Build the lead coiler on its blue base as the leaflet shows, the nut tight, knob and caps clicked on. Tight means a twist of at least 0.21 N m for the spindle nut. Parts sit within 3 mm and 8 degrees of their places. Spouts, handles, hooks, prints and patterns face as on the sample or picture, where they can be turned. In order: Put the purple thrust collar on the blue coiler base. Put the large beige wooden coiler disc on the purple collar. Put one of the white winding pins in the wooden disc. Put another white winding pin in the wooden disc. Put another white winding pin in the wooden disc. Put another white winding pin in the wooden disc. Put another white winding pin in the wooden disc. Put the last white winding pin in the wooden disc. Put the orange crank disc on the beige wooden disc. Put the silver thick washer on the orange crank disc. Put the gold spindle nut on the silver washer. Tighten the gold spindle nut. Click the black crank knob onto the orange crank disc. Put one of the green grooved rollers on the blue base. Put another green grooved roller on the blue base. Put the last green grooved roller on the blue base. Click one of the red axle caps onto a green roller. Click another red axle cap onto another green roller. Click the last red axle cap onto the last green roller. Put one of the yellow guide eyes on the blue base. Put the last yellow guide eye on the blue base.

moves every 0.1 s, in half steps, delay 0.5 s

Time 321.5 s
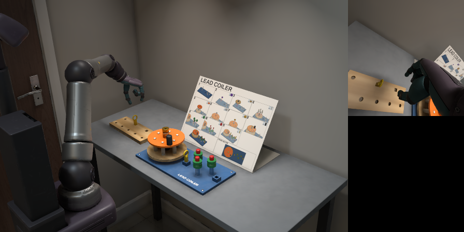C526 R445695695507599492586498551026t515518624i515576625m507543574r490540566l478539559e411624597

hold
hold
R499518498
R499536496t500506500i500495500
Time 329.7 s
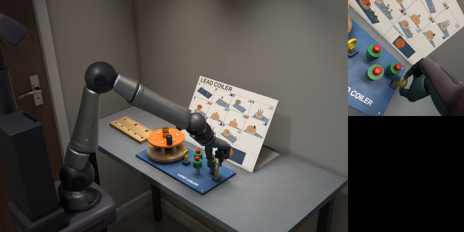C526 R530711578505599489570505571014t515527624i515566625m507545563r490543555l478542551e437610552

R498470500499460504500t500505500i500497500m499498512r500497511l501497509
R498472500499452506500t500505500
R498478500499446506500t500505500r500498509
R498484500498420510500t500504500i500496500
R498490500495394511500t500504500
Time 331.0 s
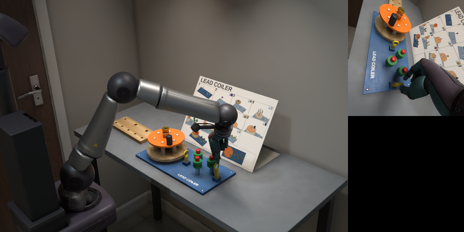C526 R529705578505599489454512588002t515535624i516560625m506543574r490540566l479539560e459620548

Rt500504500i500496500
Ri500496500
R498504500t500505498i500495498m500500499
R498510500t501513495i502487495m500500497r500500497l500501498
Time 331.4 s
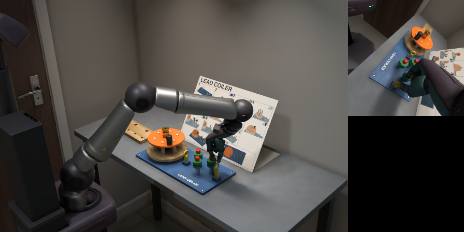C526 R530704578504599489429510569000t515539624i516556625m506543574r490540566l479539560e467627549

R500516498t501514495i502487495l501500497
R500522498t501505499i501496499m501500497r500500497l501500497
R500526498t501504499i501497499m501500497r500500497l501500497
R500530498t501507498i501494498m500500497r500500497
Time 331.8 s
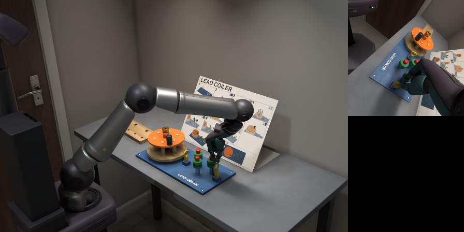C526 R529705578504599489429510569000t515541625i516553626m506543574r490540566l479539560e467627549

R500530498t501507498r500501498
Rl500501500
hold
hold
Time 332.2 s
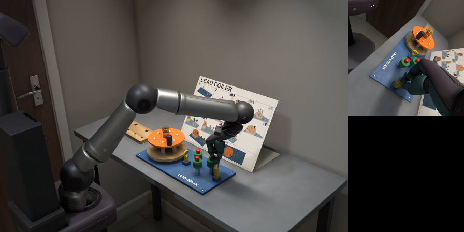C526 R530708578504599489429510569000t515543624i517552625m507543570r490540562l479539556e468628550

R499494498t501502499i501497499m500500501r500500501
R499472496t500486502i499513502m500500503r500500502l500500502
R495440495t500468501i498531501m500500505r500499504
R488408489t500463500i498535499m500500505r500499504l500500503
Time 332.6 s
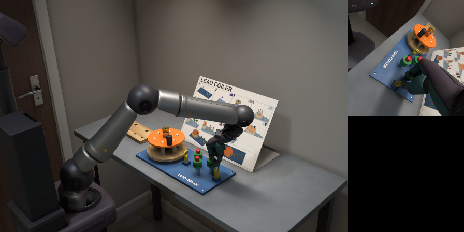C526 R530710578504599489429510569000t515544624i517552625m506543569r490541561l479540555e469629550

R472394477m500500502
R454398460m500500501
R434420441l500499501
R421442432i500501500
R427466436
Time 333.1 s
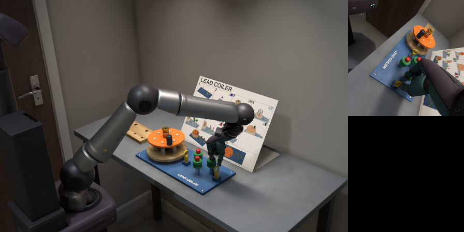C526 R530705578503599489429510569018t515524626i515571627m506543572r490540564l479540557e467627549

R442480450
R464492469e467482499
hold
hold
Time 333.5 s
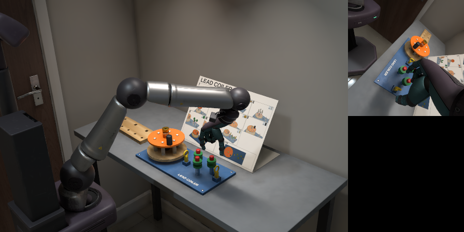C526 R522689571504599489429510569047t515505624i515589625m506543574r490540566l479540559e456618545

R498498500
hold
hold
hold
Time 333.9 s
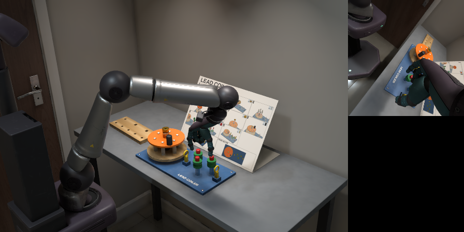C526 R514686563504599489429510569047t515504624i515589625m506543574r490540566l478539559e449614543

hold
hold
hold
hold
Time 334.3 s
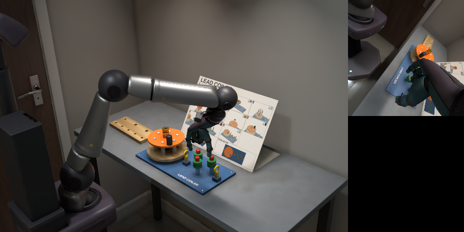C526 R513686563504599489429510569047t515504624i515589625m506543574r490540566l478539559e449614544

hold
hold
hold
hold
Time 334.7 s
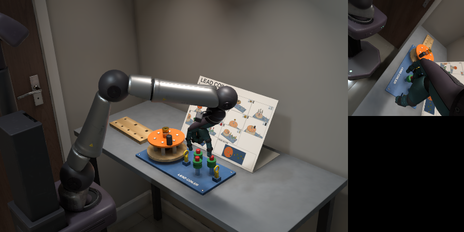C526 R513686563503599489429510569047t515504624i515589625m506543574r490540566l478539559e449614544

hold
hold
hold
hold
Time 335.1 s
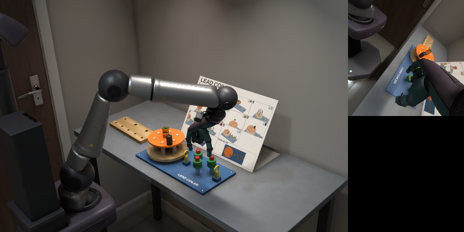C526 R513686563503599489429510569047t515504624i515589625m506543574r490540566l478539559e449614544

done
